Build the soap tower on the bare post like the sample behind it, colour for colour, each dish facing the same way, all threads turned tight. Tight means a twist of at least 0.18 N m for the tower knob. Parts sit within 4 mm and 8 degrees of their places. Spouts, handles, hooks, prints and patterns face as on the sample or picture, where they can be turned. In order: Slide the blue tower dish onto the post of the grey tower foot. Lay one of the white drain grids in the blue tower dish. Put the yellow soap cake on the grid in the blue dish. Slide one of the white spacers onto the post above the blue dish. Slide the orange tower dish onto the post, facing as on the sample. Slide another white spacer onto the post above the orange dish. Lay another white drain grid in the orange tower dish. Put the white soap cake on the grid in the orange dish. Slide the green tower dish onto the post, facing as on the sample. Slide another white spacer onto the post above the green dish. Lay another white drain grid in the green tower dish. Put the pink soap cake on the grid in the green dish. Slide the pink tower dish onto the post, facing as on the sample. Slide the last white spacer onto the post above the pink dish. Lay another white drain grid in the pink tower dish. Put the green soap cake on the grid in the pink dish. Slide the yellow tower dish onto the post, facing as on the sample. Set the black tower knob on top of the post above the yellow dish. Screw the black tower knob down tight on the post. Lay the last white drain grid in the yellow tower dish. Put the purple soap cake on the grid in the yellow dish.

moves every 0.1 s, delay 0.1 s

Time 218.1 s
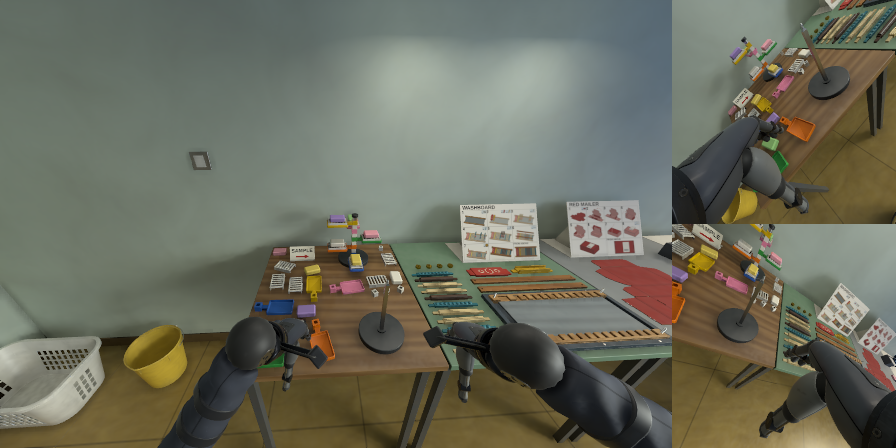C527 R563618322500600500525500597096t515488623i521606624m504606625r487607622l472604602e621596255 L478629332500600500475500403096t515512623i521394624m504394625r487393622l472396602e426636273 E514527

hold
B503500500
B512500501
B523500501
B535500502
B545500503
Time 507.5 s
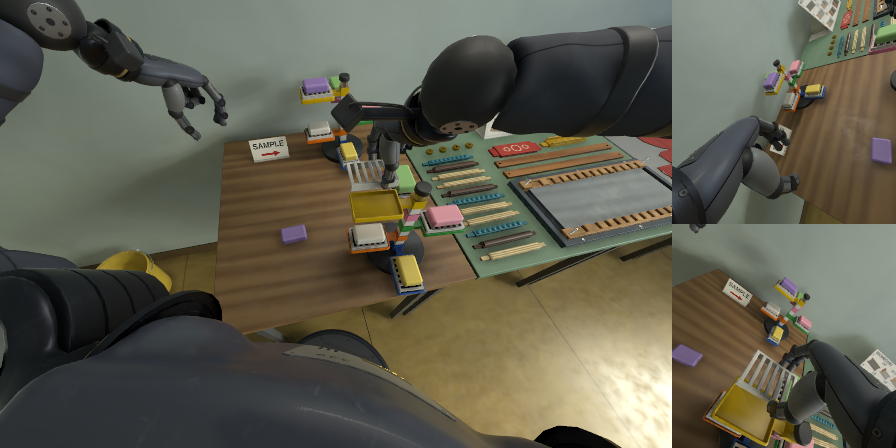C557 R524576322500600501487499599052t515513625i524581625m506581625r490543556l478542551e605518279 L435569354500600500445500416044t515483624i524424625m506424625r490460566l479461559e370550281 E518557

R505519485
R501514496
Rm500488498
hold
hold
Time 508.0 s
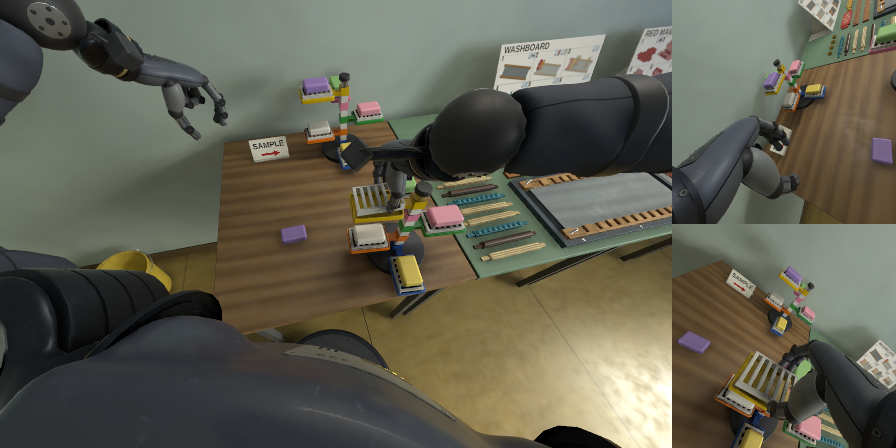C557 R524581319500600500488500599052t515513625i524581625m506581625r490543556l478542551e606520278 L435570354500600500445500416044t515483624i524424625m506424625r490460566l479461559e370550281 E518557

R501501500500501503500
R502503500500501505500
R502506500500501505500
R502507499500501504500
R501508499500500503500t501522496
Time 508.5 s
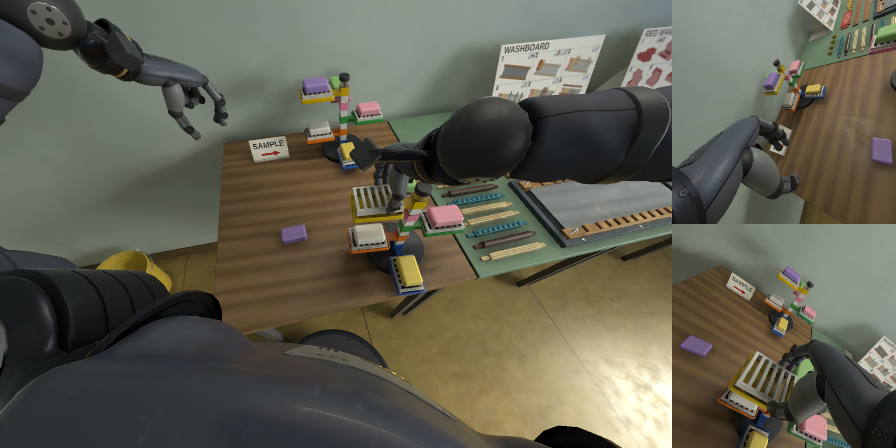C557 R524583319493600500489499599052t515513625i524581625m506581625r490543556l478542551e609524277 L435569354500600500445500416044t515483624i524424625m506424625r490460566l479461559e370550281 E518557

R500508500
R500506500i498490499m500489497
hold
hold
Rt501516498i499492500m500492499 L502503498500503500500t500504500i500496500m500496500
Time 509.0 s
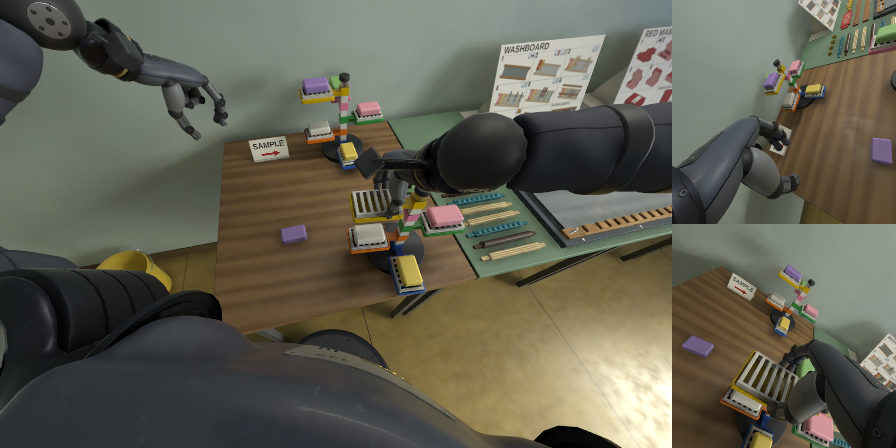C557 R524585319492600500489499599052t515513624i523581625m506581625r490543556l478542551e610526277 L435569354500600500445500416044t515483624i524424625m506424625r490460566l479461559e370550281 E518557

Rt500505500i500497500m500497500 L504506497500507500500t500507500i500493500m500493500
Rt500499500i500501500m500501500 L507511496500513500500
Rt500498500i500502500m500502500 L509516494500518500500
Rt500497500i500503500m500503500 L512521492500523500500
R500499500t500499500i500501500m500501500 L514524491500527500500
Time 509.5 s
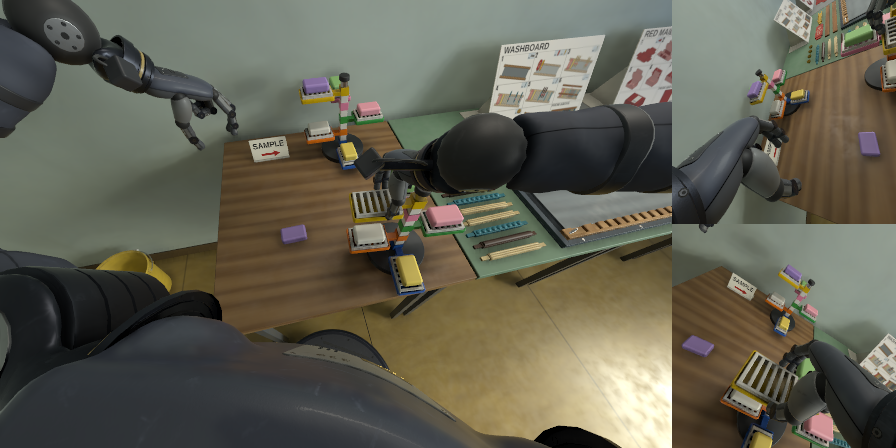C557 R524585319492600500489499599058t515510625i523583626m506583625r490543556l478542551e610526277 L439577352500600500425500434057t515489624i524417625m506417625r490460566l479461559e370550280 E518557

R502489500t500495500i500505500m500506500r500499501l500499501 L515524491500528500500
R504477500t500494500i500505500m500507500r500497503 L515525491500528500500
R512468498500501500500t500495500i500505500m500505500r500498506l501498505e509482482 L515525490500529500500
R522463494l501499504 L515525490500529500500
R537465490500502499500l501498504 L515525489500529500500
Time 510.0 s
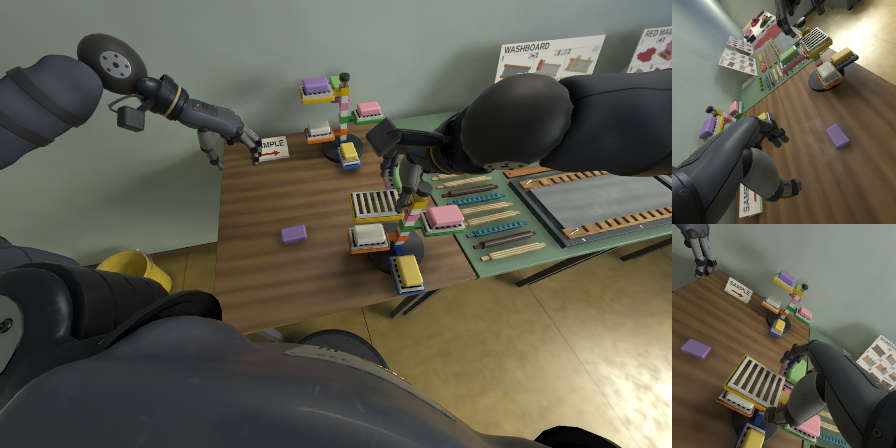C557 R532571318492600500490499600070t515504625i523589626m506589625r490540562l479540555e614520270 L448591346500600500401500486057t515489624i524417625m506417625r490460566l479461559e372549286 E518557

R550471486500502499500r500500502l501498503 L516525489500529500500
R558479484500503499500r500500502l501499503 L516525490500529500500
R561486483500503498500r500500502e533514443 L516525490500529500500e513494525
R561492484500503498500r500500502e528518442 L515525491500528500500
R561496483499503498500r500500502l500501501e523523442 L514524491500528500500
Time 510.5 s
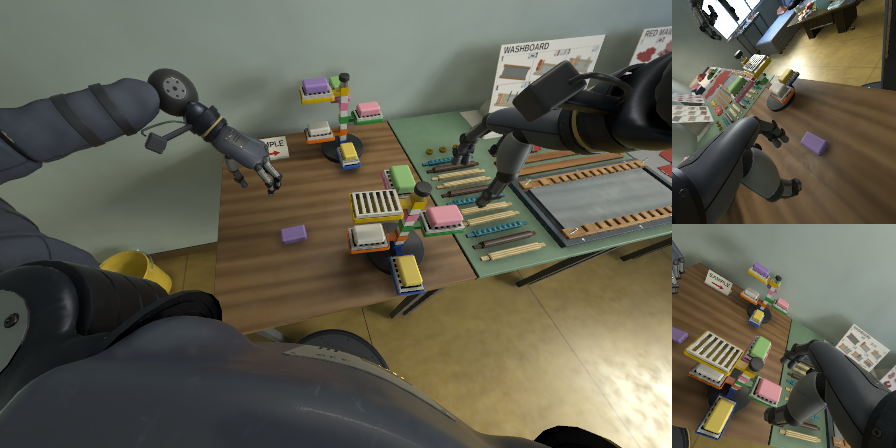C557 R559563310495600501495499600070t515504625i523589626m506589625r490540564l479538558e631525241 L455604341500600500406500534057t515489624i524417625m506417625r490460566l479461559e378548298 E518557

R562498483499503498500e518527443 L515526490500529500500
R562499484500503498500e512527445 L515525490500529500500
R562501484500503498500l500500501 L515525490500529500500
R562502483499503498500 L515525490500528500500
R562505483499503498500 L515524490500528500500
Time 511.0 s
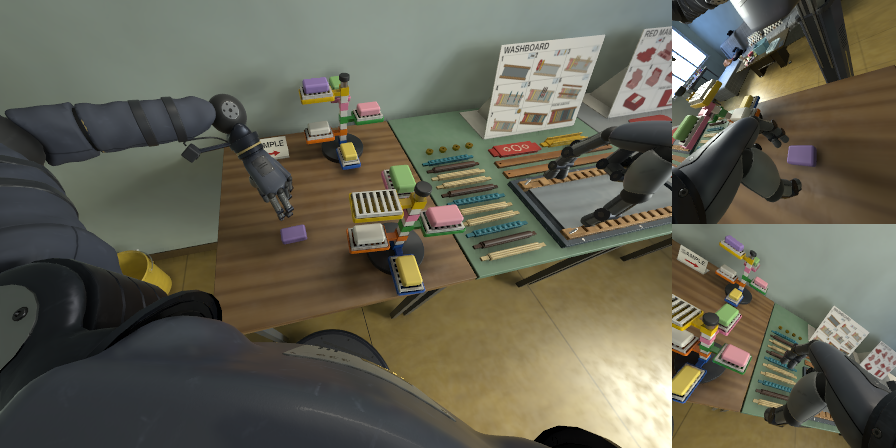C557 R593563301497600500500500600070t515504625i523589626m506589625r490540566l479539560e637540213 L463617336500600500436500577057t515489624i524417625m506417625r490460566l479461559e389549313 E518557

R561507483500503498500 L514524491500527500500e528504526
R559511484500503498500 L513521492500524500500
R554513485 L510517494500520500500
R541513489499502499500 L507512495500514500500
R525510493 L504508497500508500500
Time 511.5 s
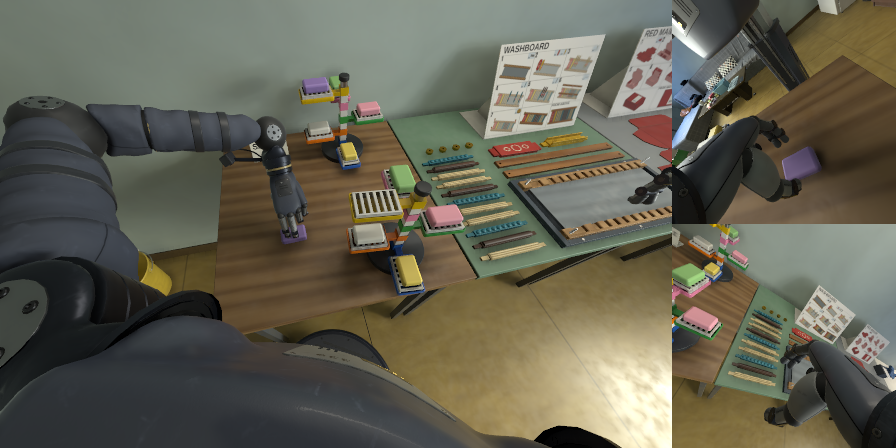C557 R623569293499600500505500600070t515504625i523589626m506589625r490540566l479539560e634550196 L469628332499600500473500596057t515489624i524417625m506417625r490460566l479461559e401552324 E518557

R511505497 L501503499500504500500
R503501499500500499500 L500501500
hold
L500500500
L500501500
L499508500
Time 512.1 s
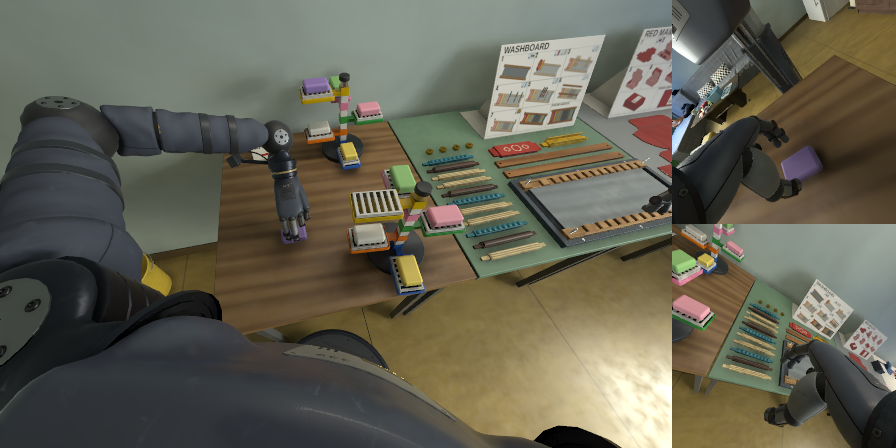C557 R625570292500600500506500600070t515504625i523589626m506589625r490540566l479539560e634550194 L470629332499600500476500597057t515489624i524417625m506417625r490460566l479461559e403553324 E518557

L499515500
L500519500
L500519500
L500517500
L500514500
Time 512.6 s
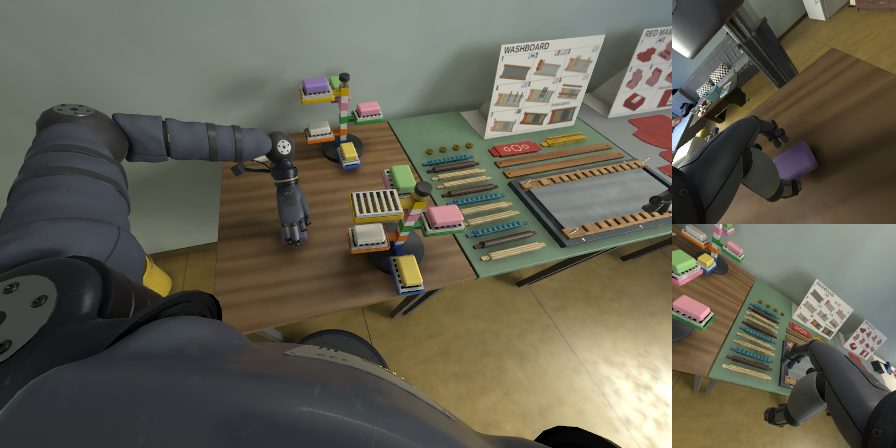C557 R625570292500600500506500600070t515504625i523589626m506589625r490540566l479539560e634550194 L470637332499600500476500597057t515489624i524417625m506417625r490460566l479461559e405557325 E518557

L500508500e502501501
Le501497501
hold
Lt500494500i500504500m500504500
Lt500493500i500511500m500511500
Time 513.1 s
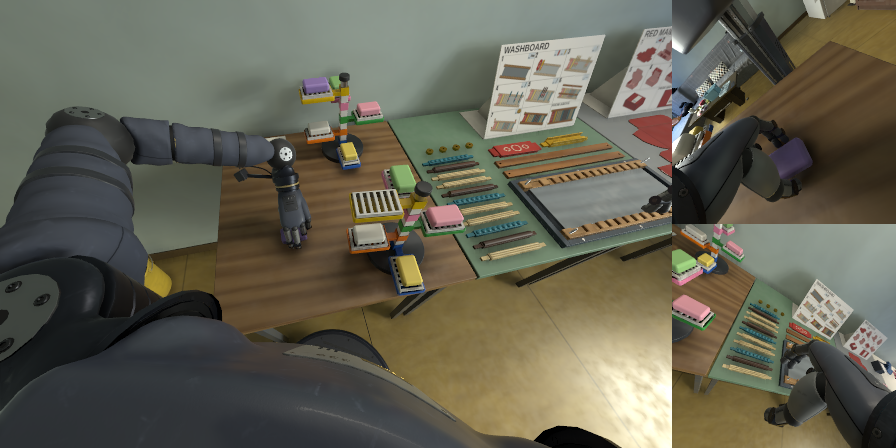C557 R625569292500600500506500600070t515504625i523589626m506589625r490540566l479539560e634550194 L470640332499600500475500597057t515489624i524417625m506417625r490460566l479461559e405557326 E518557

hold
Lt500496500i500505500m500505500
hold
Lt501487498i499504499m500504499r500500498l500500498
Lt502479496i499509499m500508498r500500497
Lt502477495i499511498m500510497l501500497
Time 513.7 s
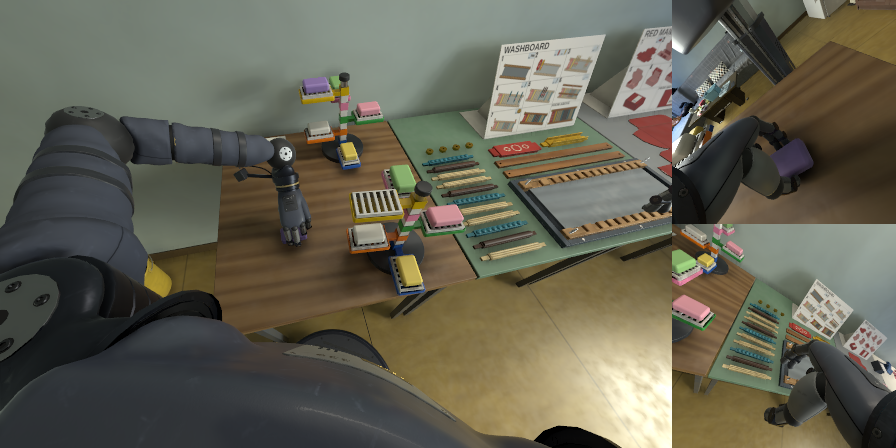C557 R625569292500600500506500600070t515504625i523589626m506589625r490540566l479539560e634550194 L470640332499600500475500597042t515482624i524426625m506426625r490460565l479461558e405557326 E518557

Lt502477495i499513498m500512497r500500497
Li499513497m500513496r500500497l501499497
Lt501477495r500500497
Lm499512497r500500497l500500498
Lt501478495i499511498m499511497r500500497l500500498
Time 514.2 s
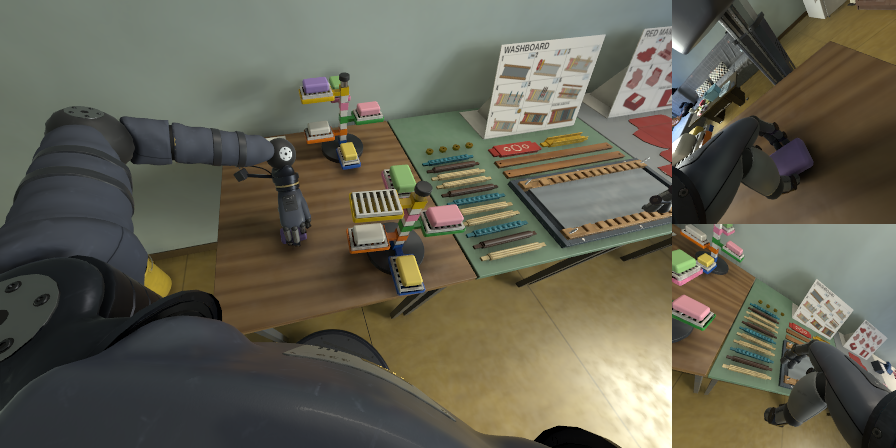C557 R625569292500600500506500600070t515504625i523589626m506589625r490540566l479539560e634550194 L470640332499600500475500597041t515482624i524427625m506427625r490460560l479460554e405557326 E518557

L500498500t502479495m499510497l500500498
L500488500t502479496i499510498r500499498l500499498
L501476500t502480496r500499498
L504464499l500499499
L509454497t501481496m500509497r500499499l500499499e497482499
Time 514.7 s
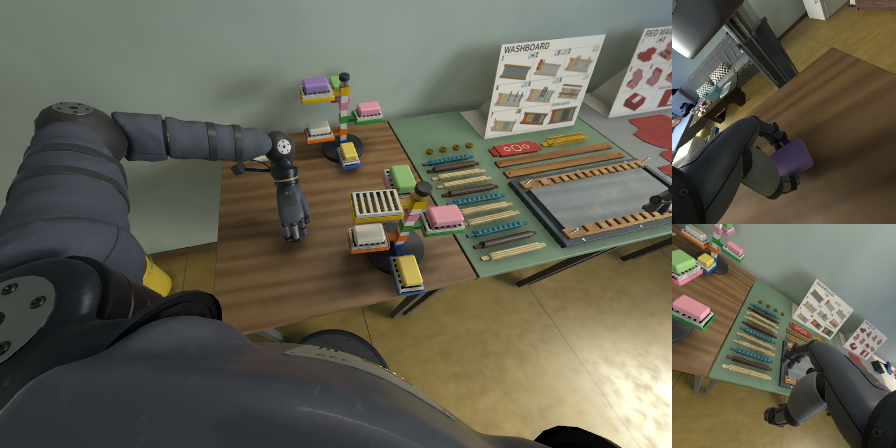C557 R625569292500600500506500600070t515504625i523589626m506589625r490540566l479539560e634550194 L471631332500600500475500597041t515482624i524427625m506427625r490459557l479459552e404554325 E518557

L516447495500501500500e502477501
L522443495500502500500r499499499e509476505
L525442494r499499499e512477506
L526442493499502500500e515477507
L528443493e519477508
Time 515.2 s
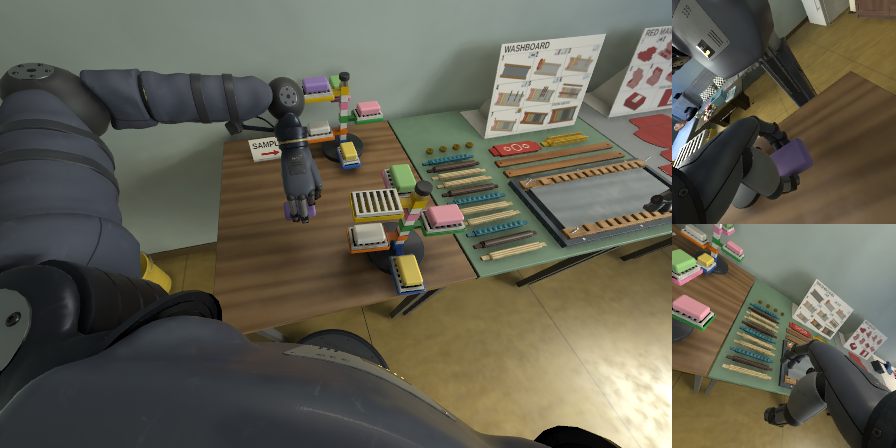C557 R625570292500600500506500600070t515504625i523589626m506589625r490540566l479539560e634551194 L483598328500600500479500598041t515482624i524427625m506427625r490458556l478459551e408542327 E518557

L530445493500502500500e525476509
L535448491500503500500e529476509
L541452489500503500500e537476510
L549462488500503500500e545478510
L553473487500504500500e551482509
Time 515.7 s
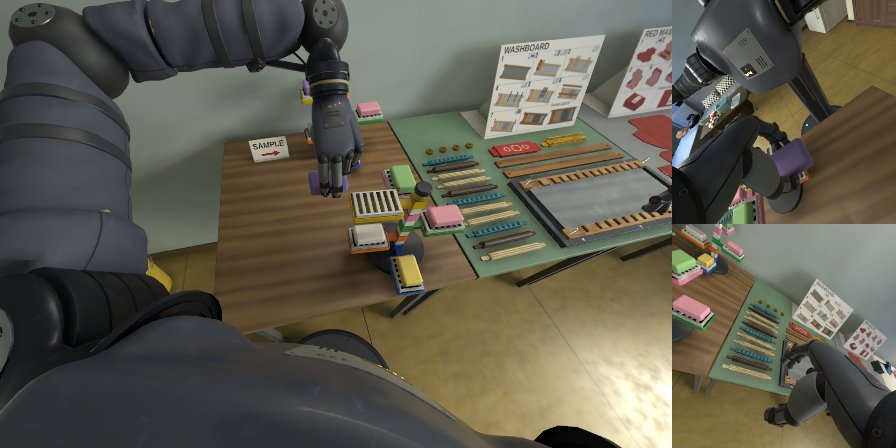C557 R625570292500600500506500600070t515504625i523589626m506589625r490540566l479539560e634550194 L505573323500600500484500599041t515482624i524427625m506427625r490458556l478459551e426529332 E518557

L549489488500504500500e549492508
R500500500 L541503490500503499500e540499506
L526514494e524505504
L511519497e511507503
L501513499
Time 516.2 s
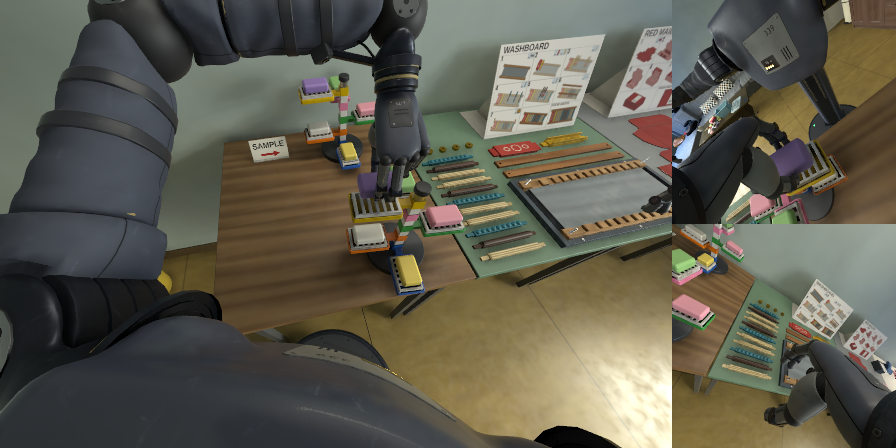C557 R625570292500600500506500600070t515504625i523589626m506589625r490540566l479539560e633550194 L520576319500600500487500599041t515482624i524427625m506427625r490458556l478459551e444528335 E518557

hold
L499500500500500500500
hold
L500500500
L500503499499501500500
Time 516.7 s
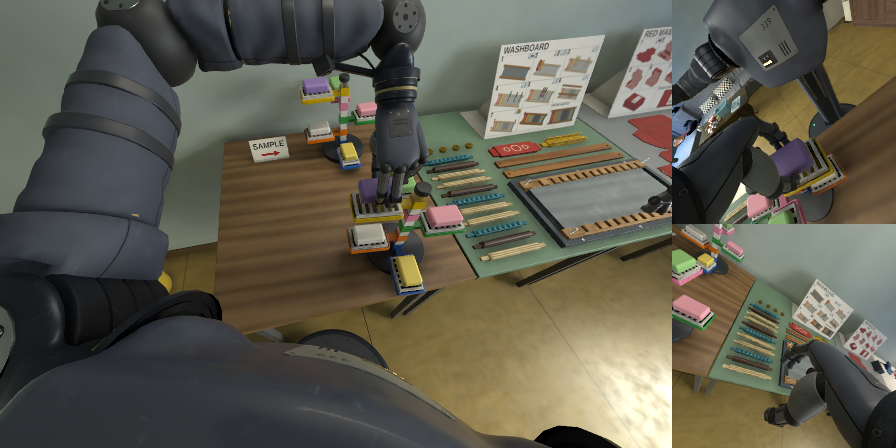C557 R625570292500600500506500600070t515504625i523589626m506589625r490540566l479539560e634550194 L520577319500600500487500599041t515482624i524427625m506427625r490458556l478459551e444529335 E518557

L500506499498501501500
L500508499498501501500
L500509499
L500509499
L500508500
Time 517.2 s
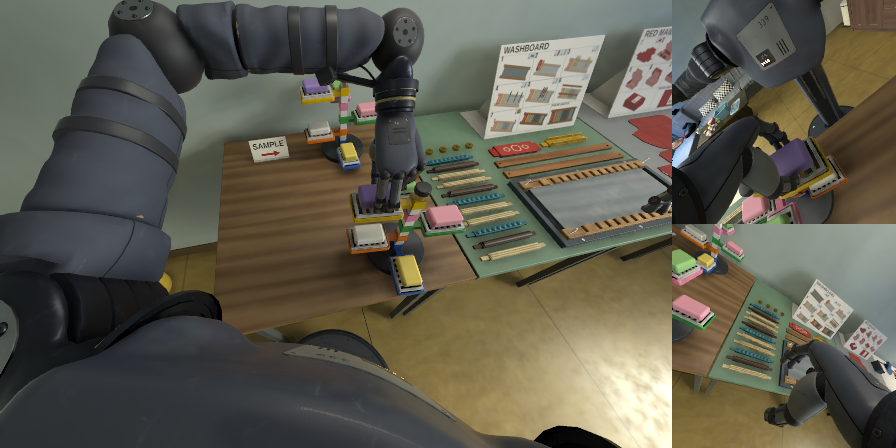C557 R625570292500600500506500600070t515504625i523589626m506589625r490540566l479539560e634550194 L520582318499600498489502599041t515482624i524427625m506427625r490458556l478459551e445532336 E518557

hold
L500501500
Lt502479496m499510497r500499500
Li498511498
Lt502484497i499508498m500508498
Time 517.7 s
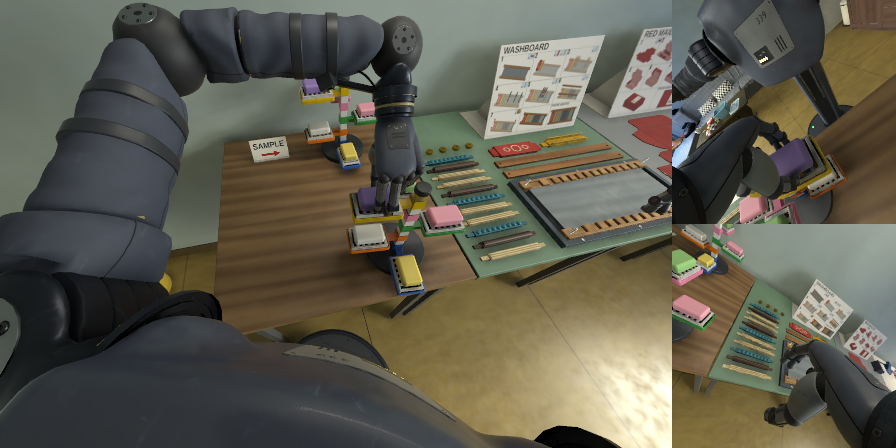C557 R625570292500600500506500600070t515504625i523589626m506589625r490540566l479539560e634550194 L520583318499600498489502599041t515482624i524427625m506427625r490457556l478459551e445532336 E518557

Lt501495499i500503499m500503499
Lt500501500i501499500m500499500r500501500
Lt500502500i500498500m500498500
Lt500503500i500497500m500497500
Lt500503500i500496500m500496500
hold
Lt500501500r500501504l501502503
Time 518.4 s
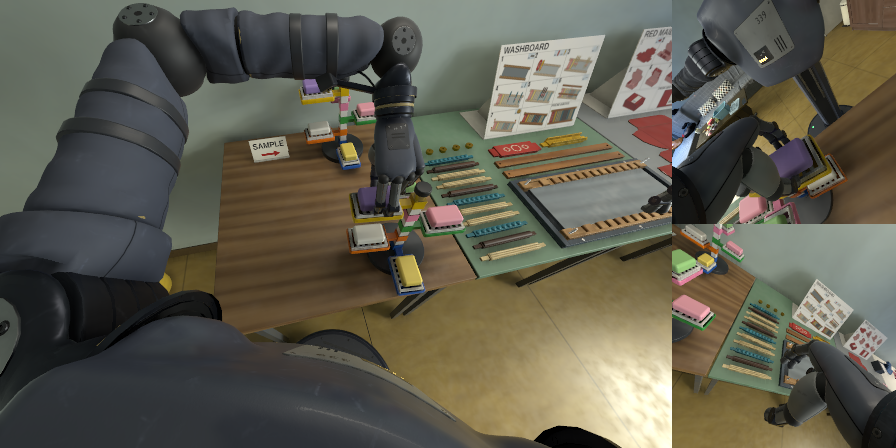C557 R625570292500600500506500600070t515504625i523589626m506589625r490540566l479539560e634550194 L520583318499600498489502599050t515487624i524422625m506422625r490458556l478459551e445532336 E518557

L499498500t500502500i500496500m500496500l500502505
L498488501t500503500i499495500m500496500r500501507l500501504
L495477502m500496500l500500502e496488497
L482471508r500501504l501500502e485486495
L468470514r500500502e472489494
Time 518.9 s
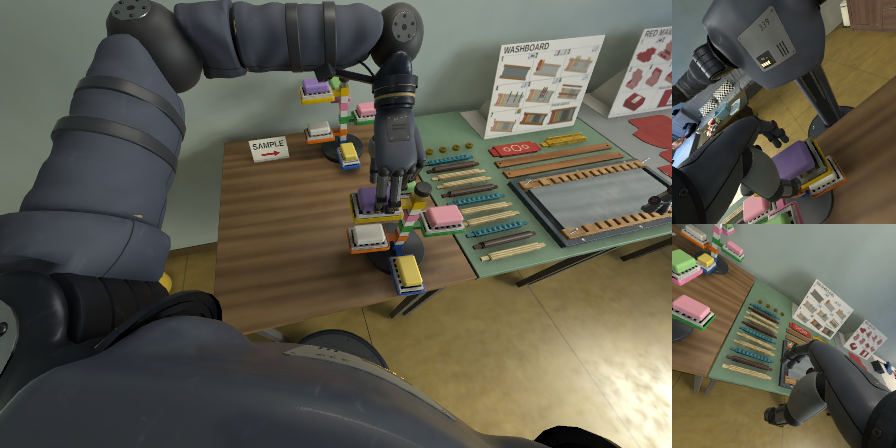C557 R625570292500600500506500600070t515504625i523589626m506589625r490540566l479539560e633550194 L517575320499600498489502599058t515490624i523417625m506417625r490460564l478460556e441528335 E518557

L455475519r500500502l500500502e463494493
L450481520l500500502e460496491
L458488517e469499492
L473492511e480500494
L488497505l500500501
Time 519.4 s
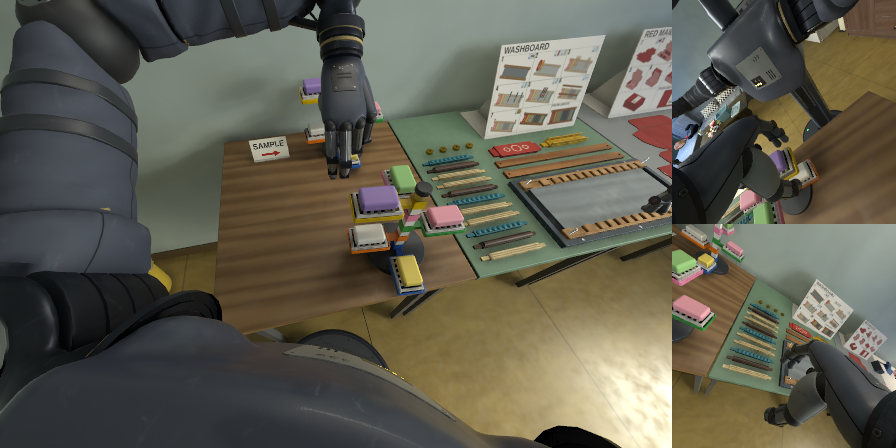C557 R625569292500600500506500600070t515504625i523589626m506589625r490540566l479539560e634550194 L496565329500600498489502599058t515490624i523417625m506417625r490460566l478461559e425527331 E518557

L497499502
hold
hold
hold
hold
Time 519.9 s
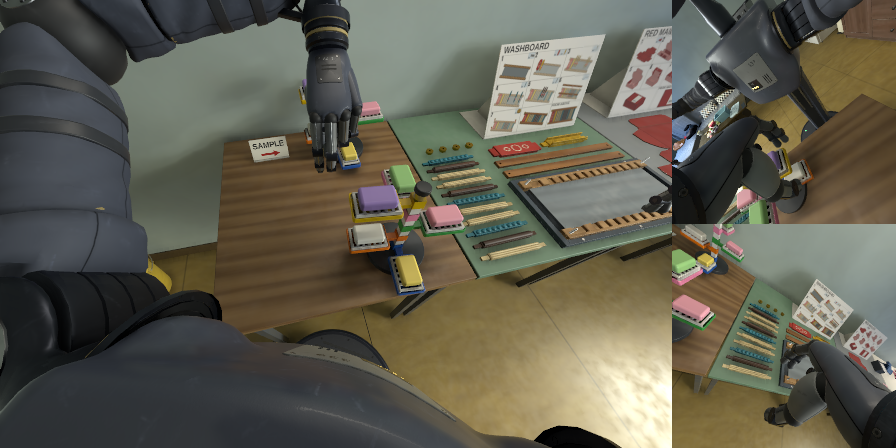C557 R625570292500600500506500600070t515504625i523589626m506589625r490540566l479539560e634550194 L495565329499600498489502599058t515490624i523417625m506417625r490460566l478461559e424527331 E518557

hold
hold
hold
hold
hold
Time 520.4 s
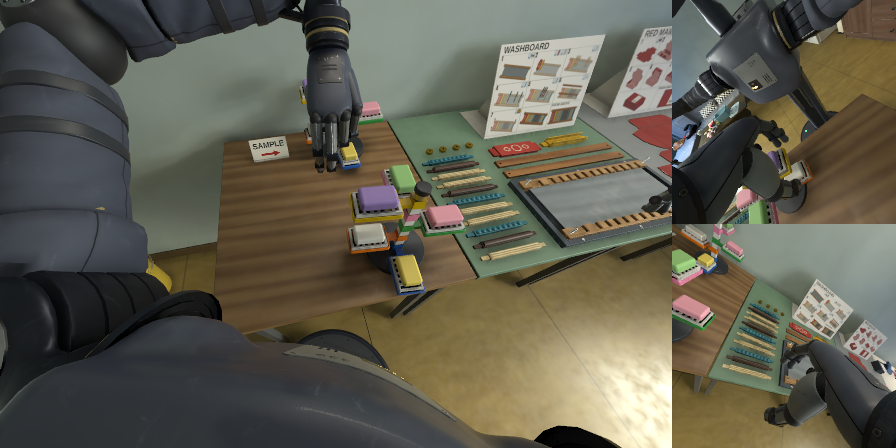C557 R625570292500600500506500600070t515504625i523589626m506589625r490540566l479539560e634550194 L495565329499600498489502599058t515490624i523417625m506417625r490460566l478461559e424527331 E518557

hold
hold
hold
hold
hold
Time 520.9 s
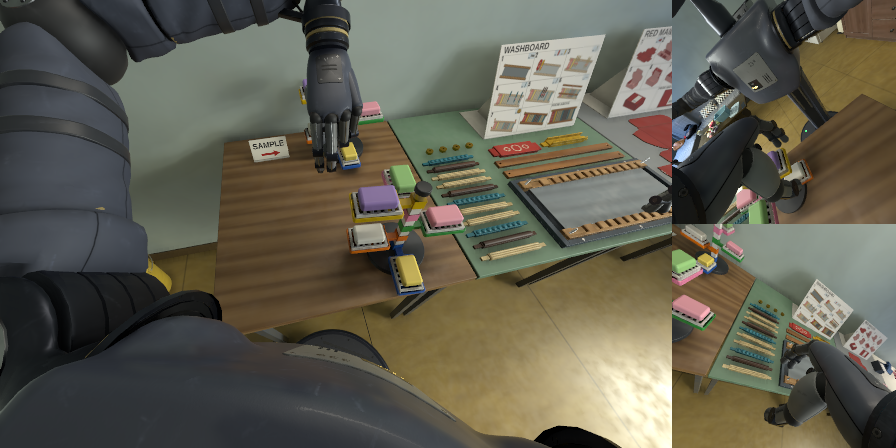C557 R625570292500600500506500600070t515504625i523589626m506589625r490540566l479539560e634550194 L495565329499600498489502599058t515490624i523417625m506417625r490460566l478461559e424527331 E518557

done
